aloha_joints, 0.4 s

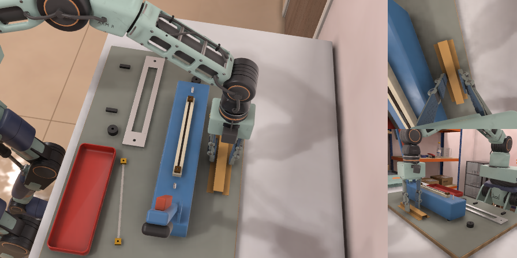R joints -4 64 -7 54 8 62 87, 693 5 44, 0 0 -100, 100 0 0, 36. Torso joints 355. Base. Camera 635 -595 988, -2 58 -82, 99 14 7
[-0.065, 1.118, -0.131, 0.943, 0.136, 1.090, 1.516, 0.26, 0.355, 0.000, 0.000, 0.000]

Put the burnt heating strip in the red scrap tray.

[-0.096, 1.032, -0.139, 0.955, 0.133, 1.164, 1.543, 0.18, 0.355, 0.000, 0.000, 0.000]
